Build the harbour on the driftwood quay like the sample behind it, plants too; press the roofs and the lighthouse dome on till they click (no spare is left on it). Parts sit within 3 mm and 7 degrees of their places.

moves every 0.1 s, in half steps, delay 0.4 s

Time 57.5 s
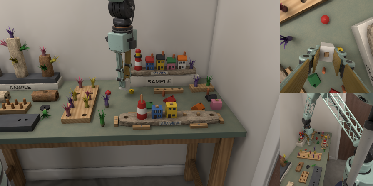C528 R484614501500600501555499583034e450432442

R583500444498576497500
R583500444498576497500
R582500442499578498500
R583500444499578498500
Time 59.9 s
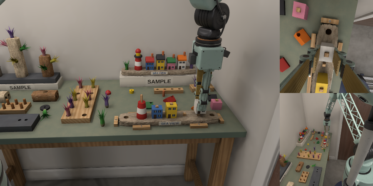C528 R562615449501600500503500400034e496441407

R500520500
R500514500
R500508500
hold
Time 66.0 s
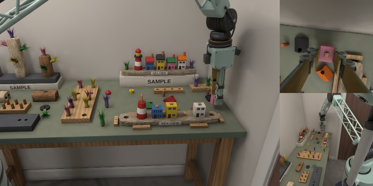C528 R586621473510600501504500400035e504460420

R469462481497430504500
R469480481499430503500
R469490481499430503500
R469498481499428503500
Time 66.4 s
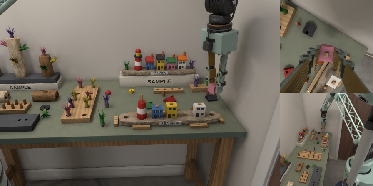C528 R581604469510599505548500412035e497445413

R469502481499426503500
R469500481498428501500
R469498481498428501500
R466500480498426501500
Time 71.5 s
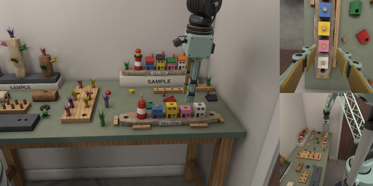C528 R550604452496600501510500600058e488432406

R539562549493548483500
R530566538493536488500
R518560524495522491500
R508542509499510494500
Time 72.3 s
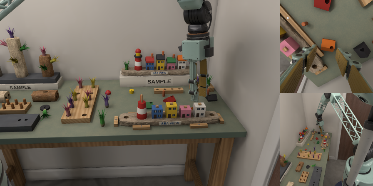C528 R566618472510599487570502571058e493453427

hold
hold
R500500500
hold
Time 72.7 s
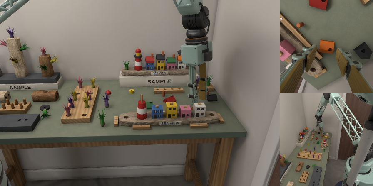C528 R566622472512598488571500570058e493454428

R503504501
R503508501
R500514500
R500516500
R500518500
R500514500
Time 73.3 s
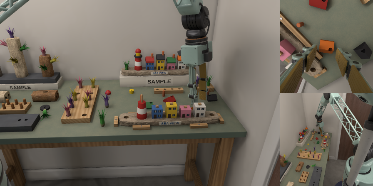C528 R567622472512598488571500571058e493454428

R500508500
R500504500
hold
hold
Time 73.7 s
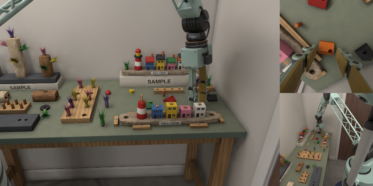C528 R567625472512598488571500571058e494457429

hold
R500500500500500500460
R500500500500500500460
R500500500500500500460
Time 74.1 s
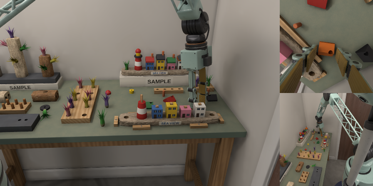C528 R567627472512598488571500571058e495457429

R500500500500500500460
R500500500500500500490
R500500500500500500490
R500500500500500500490
hold
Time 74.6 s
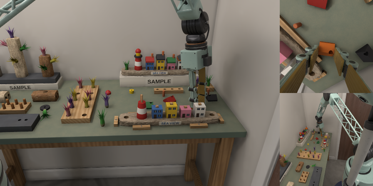C528 R567627472512598488571500571045e495457429

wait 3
R500492500
R500482500
R500464500500502500500
R500448496498504501500
R496430484498514501500
R493422472500528500500
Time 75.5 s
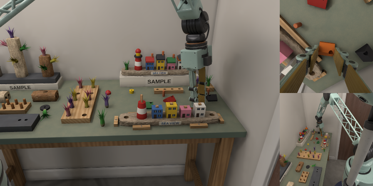C528 R567625472512598488571500571045e495457429

R488426454499544503500
R488438442499556503500
R487456436499562503500
R484474435497562504500
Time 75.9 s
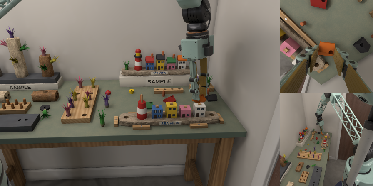C528 R566611469512598487578499562045e490447424

R487500448497552504500
R491518464497538502500
R495524480497520502500
R497520490498508501500
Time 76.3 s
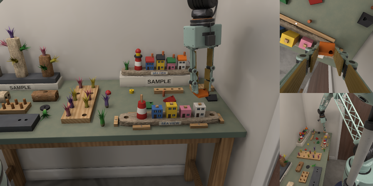C528 R563600456505599485597499523045e489439415

hold
R500502500
hold
hold
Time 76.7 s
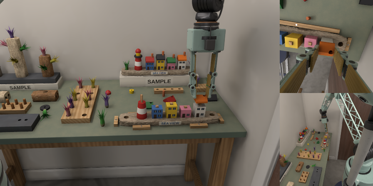C528 R562604450500599483600500505045e491440414

R499504498
R499506498
R499512498
R499514498
R500512500
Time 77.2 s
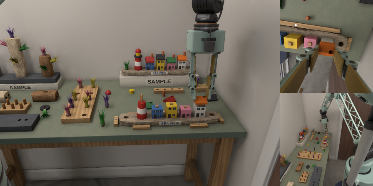C528 R562605450501599483600500504045e492440414

R500506500
R500504500
hold
hold
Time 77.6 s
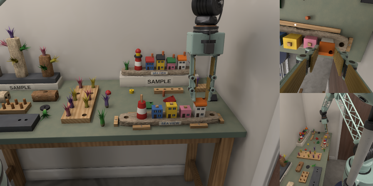C528 R562607450501599483600500504045e492442414

R500506500
R500510500
R500514500
R500520500
R500522500
R500522500
hold
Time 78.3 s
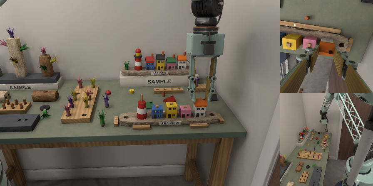C528 R562607450501598483600500504045e493442414

hold
R500514500
R500508500
R500502500
R500496500
R500492500
hold
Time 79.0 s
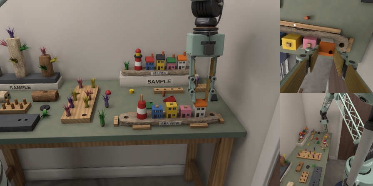C528 R562608450501598483600500504045e493442415

hold
hold
hold
R500502500
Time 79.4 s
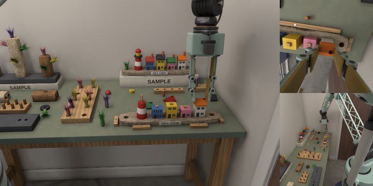C528 R562607450501598483600500504045e492442414

R500504500
R500506500
R500504500
R500502500
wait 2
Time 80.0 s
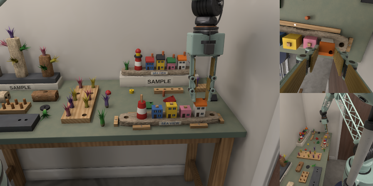C528 R562607450501599483600500504045e492442414

R500500500500500500511
hold
hold
hold
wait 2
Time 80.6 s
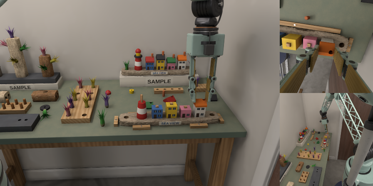C528 R562608450501599483600500504045e493442414

R500492500500500500496
R500482500
R501468502500502500500
R504460507
R509466520504504500500
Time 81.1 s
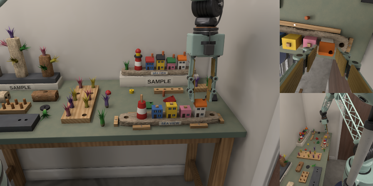C528 R562607450501599483600500504056e492442414

R517480539509508500500
R529492560514512501500
R537498578519514501500
R546502591522516499500
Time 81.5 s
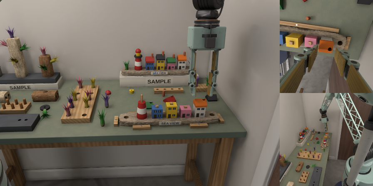C528 R562600452501599484600500503052e490438413

R548502599526518497500
R549502601527520494500
R549504601527520494500
R547516600528518493500
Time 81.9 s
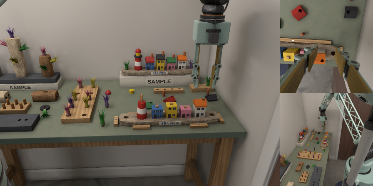C528 R570598468499600496600500492052e494444415

R546530594527518492500
R538540577523516492500
R531546560518512492500
R519538538515508494500
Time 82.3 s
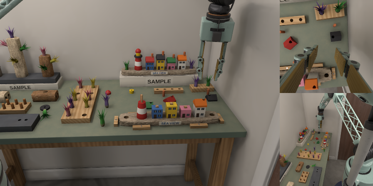C528 R579599487501600510598501480052e497450419

R509522520
R506510506
hold
hold
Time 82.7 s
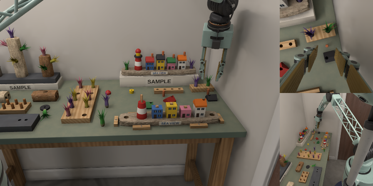C528 R586609503506597522595501469052e502461424

hold
R500500500502500499472
hold
hold
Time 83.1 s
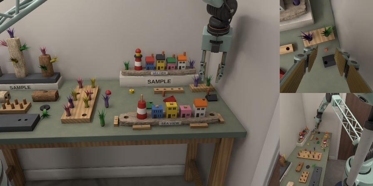C528 R587610504508597524595500469052e502462424

hold
hold
hold
hold
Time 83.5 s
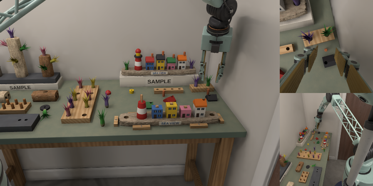C528 R587610503508596525595500469052e502461424

hold
hold
R500504500500502500500
R502510499
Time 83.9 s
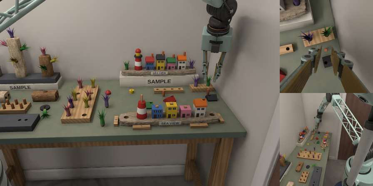C528 R587610503508596525595500469024e502461424

R502522499
R502532499
R500542500
R499548498
R500544500
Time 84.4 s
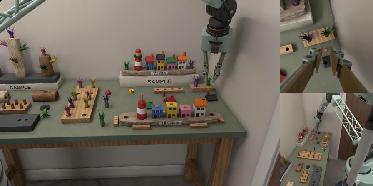C528 R587611503508596525595500468024e502462424

R500534500
R500524500
R500516500
R500506500
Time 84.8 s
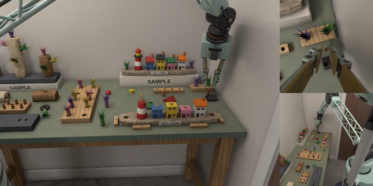C528 R587619503508597525595500468024e505467426

hold
hold
hold
R500500500499500498476
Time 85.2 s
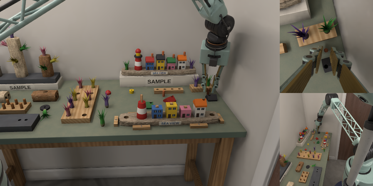C528 R587625503508597525595500468024e506470427

hold
R500500500500500500500
hold
hold
hold
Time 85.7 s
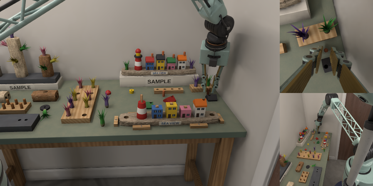C528 R587625503509596525595500468024e506470427

hold
hold
R500492500
R499482498
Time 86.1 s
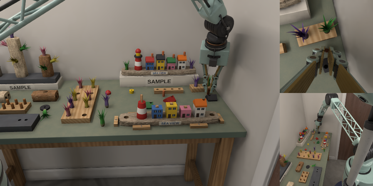C528 R587625503509596525595500468010e506470427

R495464491500504500500
R490450483500510500500
R481430462498520501500
R475418443498530501500
R467418425499540503500
R460426412497548504500
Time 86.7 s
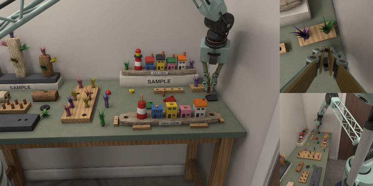C528 R587621503509596525594499467010e505467426

R455442404496552505500
R454458402495552503500
R455480404495552503500
R456492405496552505500
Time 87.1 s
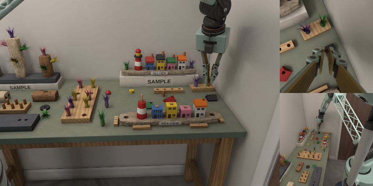C528 R581603489516596524582500443010e493442414

R461500410496550505500
R462502416495546503500
R469504432497538502500
R478508453497528502500
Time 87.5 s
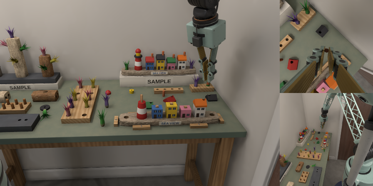C528 R572595470523596517559501419010e485430407

R489514472495516503500
R494516490497508502500
R499512498
hold
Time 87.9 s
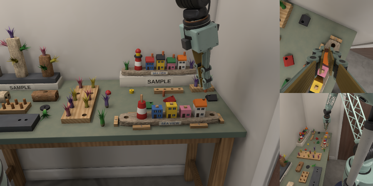C528 R564595452526596510529502404010e480423402

hold
hold
R500502500498500501500
R499506498
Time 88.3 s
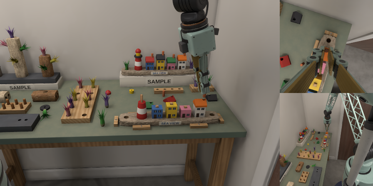C528 R563598449526596506521500402010e481424402

R498514501
R498518501
R500520500
R500520500
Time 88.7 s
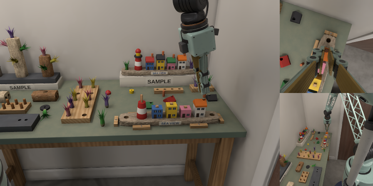C528 R563598448526597505521500402010e481424402

R500514500
R500508500
hold
hold
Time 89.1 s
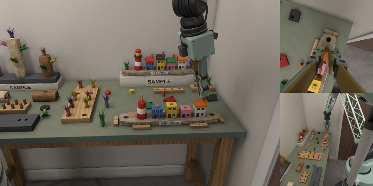C528 R563602448525597505521500402010e482426404

R500500500500500500511
hold
hold
hold
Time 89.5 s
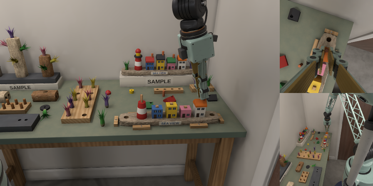C528 R563604448526597505521500402010e483427404

hold
hold
hold
hold
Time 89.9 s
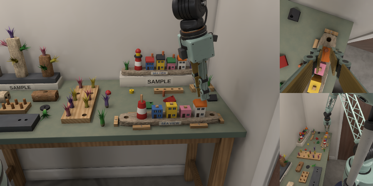C528 R563604449526596505521500402021e483427404

R500492500500500500534
R500482500
R501468502
R504464507
R513472523499502503500
R522488540498504505500
R537508562498506508500
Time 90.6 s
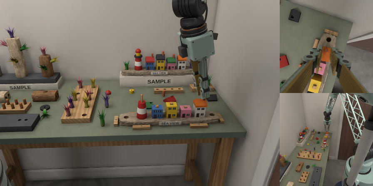C528 R563601448526596505521500402028e483426404

R546520578499506510500
R555540591499508510500
R555556595500508509500
R554568593501508506500
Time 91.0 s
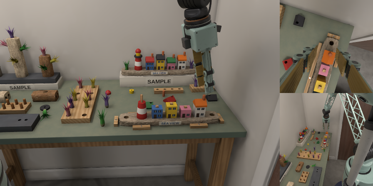C528 R567597457522597504519499402055e483428407

R554574589503506505500
R548572581503506505500
R542564571504506503500
R529546552504504500500
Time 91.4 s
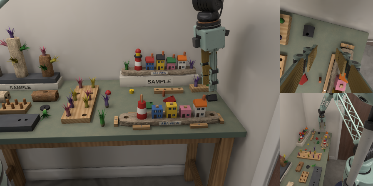C528 R577605474514599500513499401055e492443417

R520528532504502500500
R511514515
hold
hold
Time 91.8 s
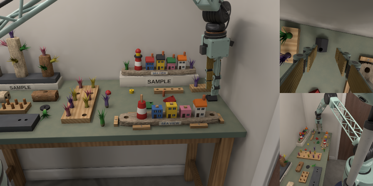C528 R586619491508600499508498400055e502467429

hold
hold
hold
R500504500
